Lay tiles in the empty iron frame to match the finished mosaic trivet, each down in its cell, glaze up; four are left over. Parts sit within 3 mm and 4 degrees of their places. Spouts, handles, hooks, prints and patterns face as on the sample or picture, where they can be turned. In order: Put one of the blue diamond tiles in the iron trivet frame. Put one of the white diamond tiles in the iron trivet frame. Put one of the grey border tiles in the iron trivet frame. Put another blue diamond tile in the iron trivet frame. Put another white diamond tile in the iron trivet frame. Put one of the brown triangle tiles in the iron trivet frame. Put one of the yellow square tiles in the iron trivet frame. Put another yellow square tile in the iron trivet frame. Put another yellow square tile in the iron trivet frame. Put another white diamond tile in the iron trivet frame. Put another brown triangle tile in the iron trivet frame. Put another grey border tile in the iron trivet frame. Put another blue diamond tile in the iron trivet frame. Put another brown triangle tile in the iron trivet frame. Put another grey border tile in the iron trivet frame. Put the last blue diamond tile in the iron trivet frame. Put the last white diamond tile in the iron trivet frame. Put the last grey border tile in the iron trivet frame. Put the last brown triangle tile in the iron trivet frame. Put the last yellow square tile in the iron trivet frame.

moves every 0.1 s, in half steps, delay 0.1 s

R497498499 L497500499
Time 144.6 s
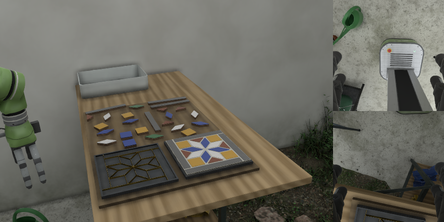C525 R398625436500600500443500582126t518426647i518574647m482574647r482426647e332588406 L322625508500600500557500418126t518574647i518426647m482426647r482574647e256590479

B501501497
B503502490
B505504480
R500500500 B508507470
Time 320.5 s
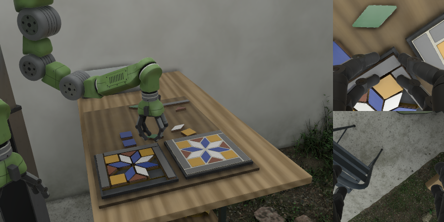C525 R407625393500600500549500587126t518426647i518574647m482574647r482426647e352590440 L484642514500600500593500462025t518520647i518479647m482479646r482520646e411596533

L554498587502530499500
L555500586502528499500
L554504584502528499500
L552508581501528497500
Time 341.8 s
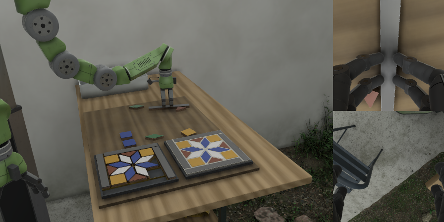C525 R407625394500600500549500587126t518426647i518574647m482574647r482426647e352590440 L494650604500600500492500600010t519512645i518486645m482486645r482514646e428601565

Lt500497499i500507498m500508497r500491497
L497500499t500496498i500509497m500509496r500490496
L497496499t500495498i500510496m500511496r500488496
L497478499t500494497i500511495m500512495r500487495
L496458498t500493497i500512495m500513494r500486494
L494454483500498500500
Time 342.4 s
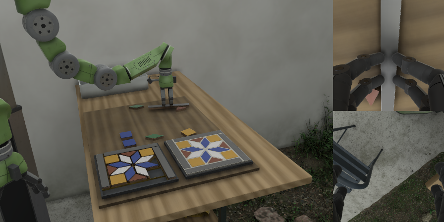C525 R407625394500600500549500587126t518426647i518574647m482574647r482426647e352590440 L494647603500600500492500600009t519512645i518487645m482487645r482514646e428599566

L490462461500496500500
L485474430
L483482405500496500500
L480490392500496500500
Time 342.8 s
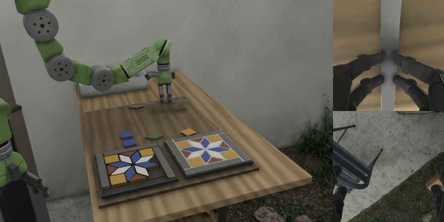C525 R407625394500600500549500587126t518426647i518574647m482574647r482426647e352590440 L492641593500600500490500600009t519512645i518487645m482487645r482514646e426600561

L480496392500496500500
L480498392498496501500
L480498392498494501500
L479500390498494501500
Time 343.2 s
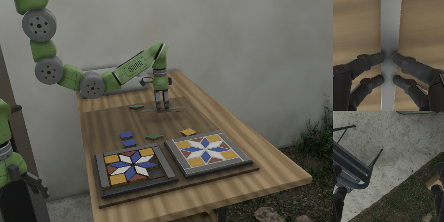C525 R407625394500600500549500587126t518426647i518574647m482574647r482426647e352590440 L488640570500600501487499599009t519512645i518487645m482487645r482514646e419603551

L479500390498496501500
L480498392498496501500
L480498392498496501500
L480498392497496499500
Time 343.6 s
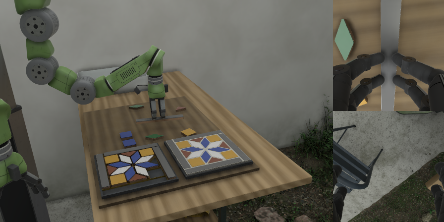C525 R407625394500600500549500587126t518426647i518574647m482574647r482426647e352590440 L484640547500600501483499599009t519512645i518487645m482487645r482514646e413605542

L480500392498496501500
L482498394498496501500
L482498394498496501500
L480498395499494498500
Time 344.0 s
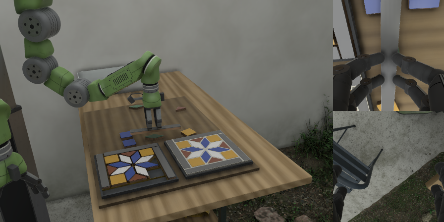C525 R407625394500600500549500587126t518426647i518574647m482574647r482426647e352590440 L481641524500600501480499598009t519512645i518487645m482487645r482514646e410606536

L480498392
L482498394497496499500
L480498395498496501500
L480498395498496501500
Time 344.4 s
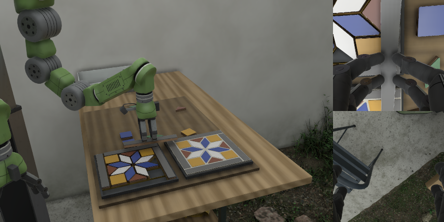C525 R407625393500600500549500587126t518426647i518574647m482574647r482426647e352590440 L476641498500600501476499597009t519512645i518487645m482487645r482514646e411606527

L482498394497496499500
L482498394497494499500
L482498394
L481500397498496501500
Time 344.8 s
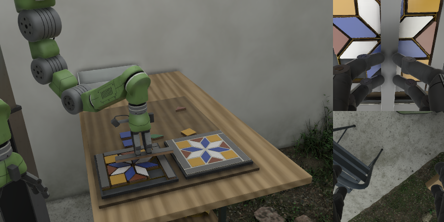C525 R407625393500600500549500587126t518426647i518574647m482574647r482426647e352590440 L473641478500600501473499596009t519512645i518487645m482487645r482514646e413606520

L482502398498496501500
L483504405497496499500
L485506415499496498500
L488506439499496498500
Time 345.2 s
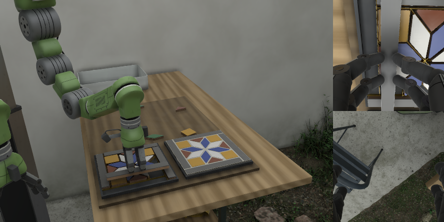C525 R407625393500600500549500587126t518426647i518574647m482574647r482426647e352590440 L469643454500600501470499595009t519512645i518487645m482487645r482514646e418605505

L493504462
L497500483497498499500
hold
hold
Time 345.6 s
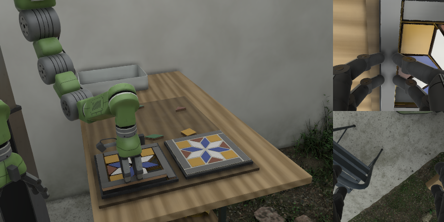C525 R407625393500600500549500587126t518426647i518574647m482574647r482426647e352590440 L468643448500600501468500595009t519512645i518487645m482487645r482514646e418604502

hold
hold
hold
L500498504
hold
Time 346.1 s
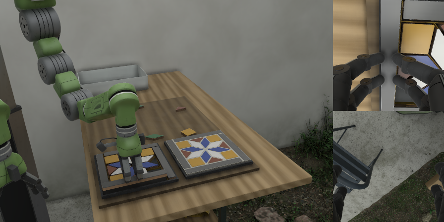C525 R407625393500600500549500587126t518426647i518574647m482574647r482426647e352590440 L468643449500600500468500595009t519512645i518487645m482487645r482514646e418604502

hold
L499498503
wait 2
L497506502
L497516502
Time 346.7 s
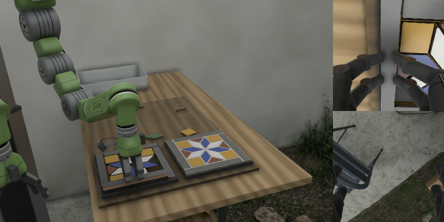C525 R407625393500600500549500587126t518426647i518574647m482574647r482426647e352590440 L469644449500600500468500595009t519512645i518487645m482487645r482514646e418605503

L497518502
L499514503
hold
hold
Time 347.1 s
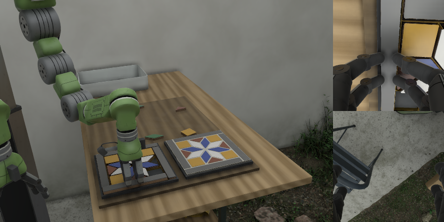C525 R407625393500600500549500587126t518426647i518574647m482574647r482426647e352590440 L468647449500600500468500595009t519512645i518487645m482487645r482514646e418606503

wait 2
L498500501
Lt500496498i500508497m500509496r500490496
Lt500503500i500499500m500500499r500499499
L499496503t500508501i500494501m500494501r500505500
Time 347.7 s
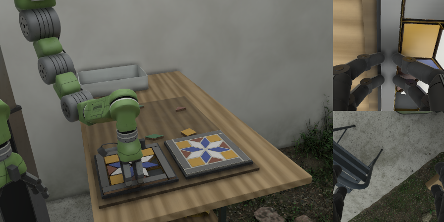C525 R407625393500600500549500587126t518426647i518574647m482574647r482426647e352590440 L468648449500600500468500595009t519512645i518487645m482487645r482514646e418606503

Lt500509502i500493502m500493502r500506501
Lt500505501
hold
Li500499500m500499500r500501500
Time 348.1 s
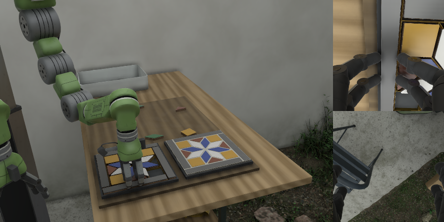C525 R407625393500600500549500587126t518426647i518574647m482574647r482426647e352590440 L468647449500600500468500595024t519520646i518480647m482480647r482520647e418606503

hold
L497492502
L498484504500502500500
L501480513500510500500
L507478526500520500500
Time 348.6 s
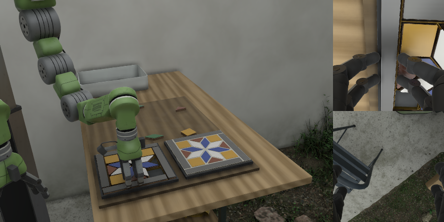C525 R407625393500600500549500587126t518426647i518574647m482574647r482426647e352590440 L468646449500600500469500595024t519520646i518480647m482480647r482520647e418606503

L511480545500530500500
L516488561500534500500
L517494569500536500500
L518496571500538500500
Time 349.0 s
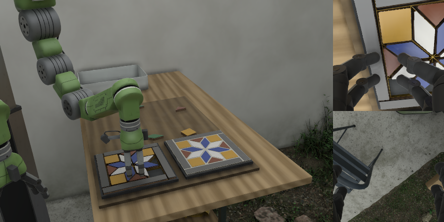C525 R407625393500600500549500587126t518426647i518574647m482574647r482426647e352590440 L471642457500600500488500599024t519520646i518480647m482480647r482520647e418606508

L519498568501540502500
L518500567503540501500
L518500567502538499500
L519500568500538500500
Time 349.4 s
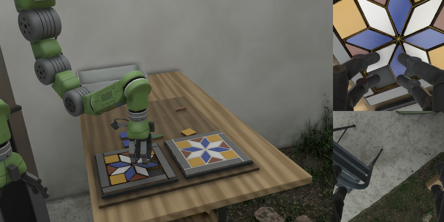C525 R407625393500600500549500587126t518426647i518574647m482574647r482426647e352590440 L475642472500600500517500599024t519520646i518480647m482480647r482520647e417606515

L519498568500538500500
L517498569502538499500
L516500568502538499500
L518500567502538499500
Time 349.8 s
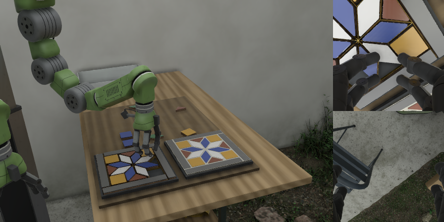C525 R407625393500600500549500587126t518426647i518574647m482574647r482426647e352590440 L479642486500600500544500590024t519520646i518480647m482480647r482520647e415605522

L518498567502538499500
L518498567500538500500
L518498567500538500500
L519500568502538499500
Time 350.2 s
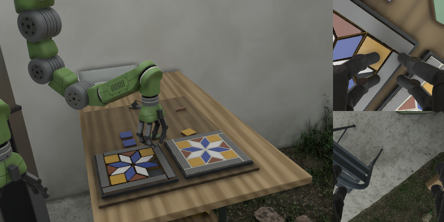C525 R407625393500600500549500587126t518426647i518574647m482574647r482426647e352590440 L483642501500600500567500574024t519520646i518480647m482480647r482520647e415604528

L517500569502538499500
L516498568502538499500
L516498568500538500500
L518500567500538500500
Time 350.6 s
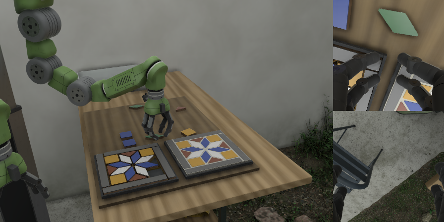C525 R407625393500600500549500587126t518426647i518574647m482574647r482426647e352590440 L487642515500600500585500552024t519520646i518480647m482480647r482520647e415602532

L518498567502538499500
L518498567502538499500
L518498567502538499500
L518498567502538499500
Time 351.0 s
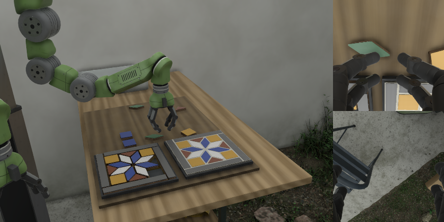C525 R407625394500600500549500587126t518426647i518574647m482574647r482426647e352590440 L491642529500600500596500526024t519520646i518480647m482480647r482520647e417600537

L515498566500538500500
L515498566500538500500
L518498567501538497500
L518498567501538497500
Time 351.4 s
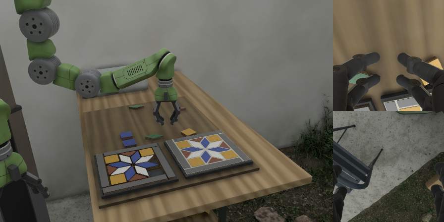C525 R407625394500600500549500587126t518426647i518574647m482574647r482426647e352590440 L496642545499600500600501495024t519520646i518480647m482480647r482520647e421597542

L518498567502538499500
L516498568502538499500
L515498566500538500500
L517498565500538500500
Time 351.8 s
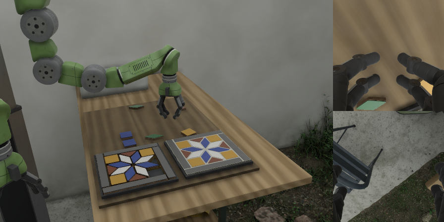C525 R407625394500600500549500587126t518426647i518574647m482574647r482426647e352590440 L499642558500600500595500470024t519520646i518480647m482480647r482520647e425594546

L518496567502538499500
L518498567501538497500
L517498565501538497500
L515498566502538499500
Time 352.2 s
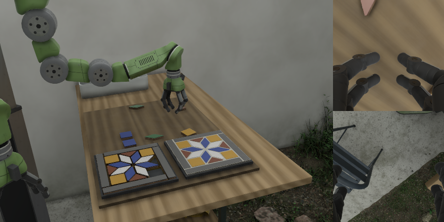C525 R407625394500600500549500587126t518426647i518574647m482574647r482426647e352590440 L503642572500600499583500445024t519520646i518480647m482480647r482520647e430590552

L515500566502538499500
L517504565502538499500
L516510561502538499500
L514514553501536497500
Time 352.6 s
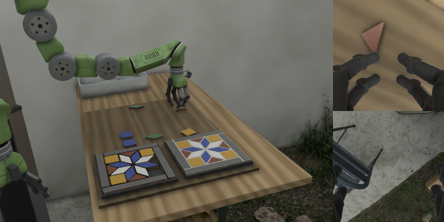C525 R407625394500600500549500587126t518426647i518574647m482574647r482426647e352590440 L507643587499600500564500423024t519520646i518480647m482480647r482520647e436586559

L507512538501530497500
L503508524502522499500
L500502512500512500500
Le503476501
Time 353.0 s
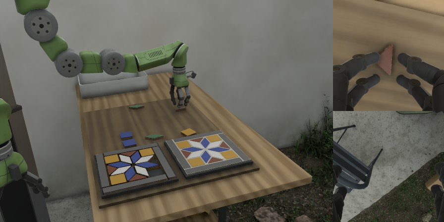C525 R407625394500600500549500587126t518426647i518574647m482574647r482426647e352590440 L510646595500600500545500411024t519520646i518480647m482480647r482520647e439583564

L497498499e500482500
Le499490498
hold
hold
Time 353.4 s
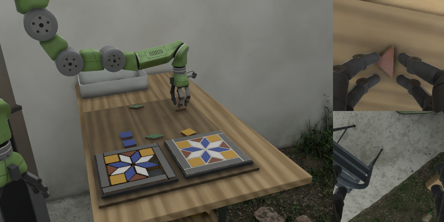C525 R407625394500600500549500587126t518426647i518574647m482574647r482426647e352590440 L510646596500600500544500410024t519520646i518480647m482480647r482520647e440580565

hold
L496496498
L495496496
hold
hold
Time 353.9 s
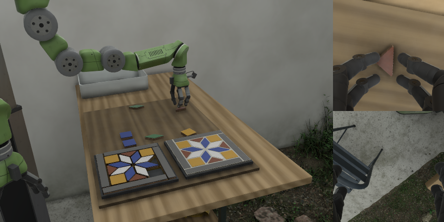C525 R407625394500600500549500587126t518426647i518574647m482574647r482426647e352590440 L510646596500600500544500410024t519520646i518480647m482480647r482520647e439581564

hold
L497508499
L497520499
L496522500
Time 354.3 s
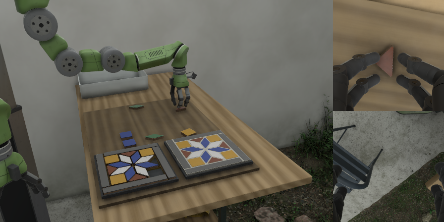C525 R407625394500600500549500587126t518426647i518574647m482574647r482426647e352590440 L510648595500600500544500410024t519520646i518480647m482480647r482520647e439581564

L496516500
L497508499
hold
hold
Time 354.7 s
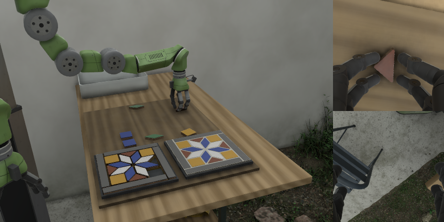C525 R407625394500600500549500587126t518426647i518574647m482574647r482426647e352590440 L510651596500600500544500410024t519520646i518480647m482480647r482520647e439583565

hold
Lt500496500i500505500m500506500r500495500
hold
Lt500496500i500505500m500506500r500495500
Lt500496501i500505500m500506500r500495500
Lt500496500i500505500m500506500r500495500
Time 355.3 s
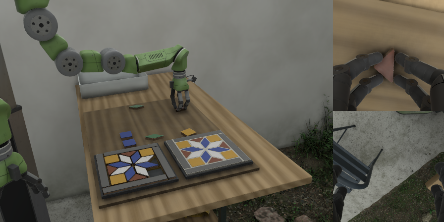C525 R407625394500600500549500587126t518426647i518574647m482574647r482426647e352590440 L510651596500600500544500410016t519516646i518484647m482485647r482516647e439583564

Lt500495500i500506500m500506500r500495500
Lt500499499i500502499m500503499r500498499
Lt500496498i500506497m500507496r500493497
Lt500494497i500508496m500510495r500491496
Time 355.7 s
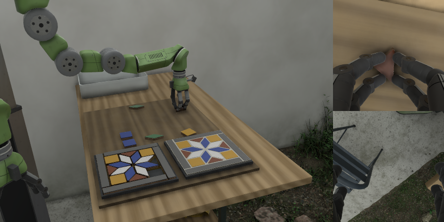C525 R407625394500600500549500587126t518426647i518574647m482574647r482426647e352590440 L510651596500600500544500410008t519513647i518488647m482489647r482513647e439583564

hold
Lt500496499i500508497m500509497r500492497
Li500509496m500510495r500490496
Lt500495498i500510496m500511495r500489496
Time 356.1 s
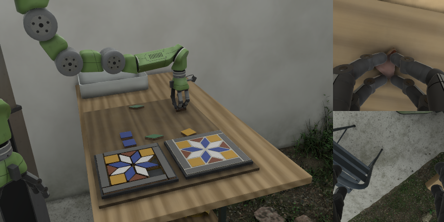C525 R407625394500600500549500587126t518426647i518574647m482574647r482426647e352590440 L510650596500600500544500410003t519509645i518490646m482491646r482511646e439582565

Lt500494497i500511495m500512494r500488495
L497500499
L497498499
L497486499
L497466499
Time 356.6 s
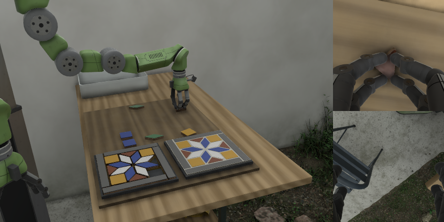C525 R407625394500600500549500587126t518426647i518574647m482574647r482426647e352590440 L510650596500600500544500410003t519509645i518490646m482491646r482511646e439582565

L495456489502496499500
L490458473502488499500
L485468448500478500500
L481478420500470500500
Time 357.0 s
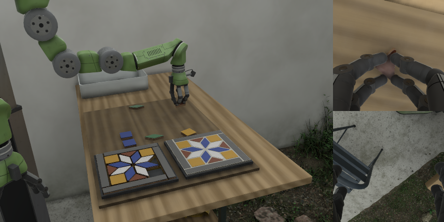C525 R407625394500600500549500587126t518426647i518574647m482574647r482426647e352590440 L509642592500600500549500413003t519509645i518490646m482491646r482511646e438581563

L477488401498466501500
L475494398498464501500
L475498398500464500500
L475500398500464500500
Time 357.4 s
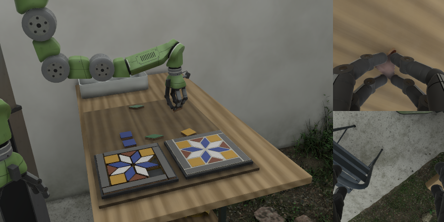C525 R407625394500600500549500587126t518426647i518574647m482574647r482426647e352590440 L504640572501600500569500428003t519509645i518490646m482491646r482511646e431586553

L475500398498466501500
L475500398498466501500
L476500400498466501500
L475500398498464501500
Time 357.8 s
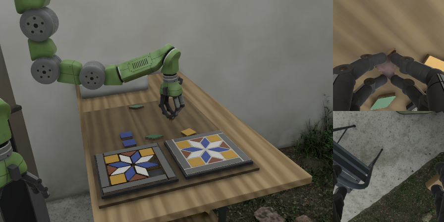C525 R407625394500600500549500587126t518426647i518574647m482574647r482426647e352590440 L499641547501600501587500451003t519509645i518490646m482491646r482511646e422592542

L476498400498464501500
Re502502499 L475498398498466501500e487504468
L476498400498466501500
L476500400498464501500
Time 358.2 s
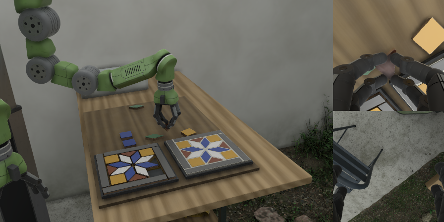C525 R407625393500600500549500587126t518426647i518574647m482574647r482426647e352590440 L494640528500600501596500472003t519509645i518490646m482491646r482511646e420593537

L476500400498464501500
L475498398500464500500
L476500400500466500500
L476502400497466499500
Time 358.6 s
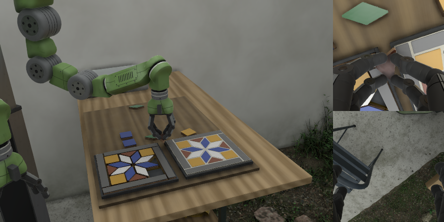C525 R407625393500600500549500587126t518426647i518574647m482574647r482426647e352590440 L489641506500600501600500498003t519509645i518490646m482491646r482511646e418595530

L477504406497464499500
L479508412498464501500
L482508429498470501500
L487506452497476499500
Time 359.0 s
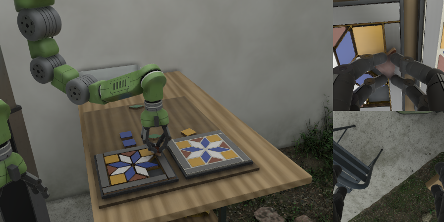C525 R407625393500600500549500587126t518426647i518574647m482574647r482426647e352590440 L485642486500600501597500524003t519509645i518490646m482491646r482511646e419597522

L491504475499484498500
hold
hold
L499498503498500501500
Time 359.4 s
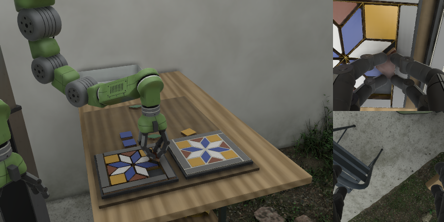C525 R407625393500600500549500587126t518426647i518574647m482574647r482426647e352590440 L484643481501600501594499533003t519509645i518490646m482491646r482511646e419598519

hold
hold
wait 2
L499500503
hold
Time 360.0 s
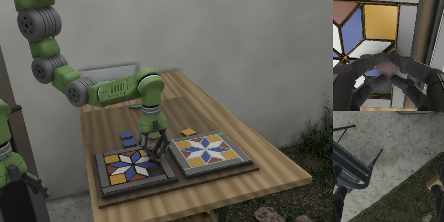C525 R407625393500600500549500587126t518426647i518574647m482574647r482426647e352590440 L484643481500600500594500533003t519509645i518490646m482491646r482511646e419598519

hold
hold
L497510502
L494520501500498500500
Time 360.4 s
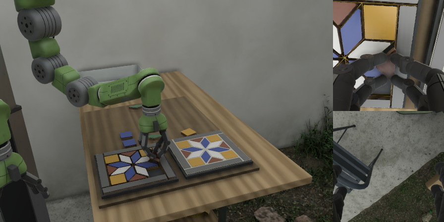C525 R407625393500600500549500587126t518426647i518574647m482574647r482426647e352590440 L484644481500600500594500533003t519509645i518490646m482491646r482511646e419598519

L494520501
L498514501
hold
L498502501
